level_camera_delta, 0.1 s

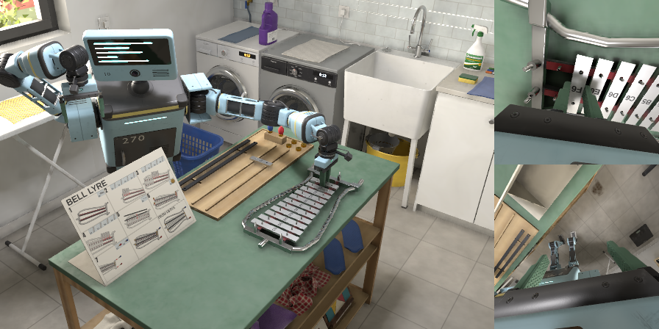R -559 759 1591, 0 100 0, -93 0 -36, 110. L 311 1101 1707, 0 100 0, -59 0 -80, 24. Base. Camera 1145, 0 51 86, 100 0 0

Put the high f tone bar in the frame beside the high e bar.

R500500500 L500504500500500500476
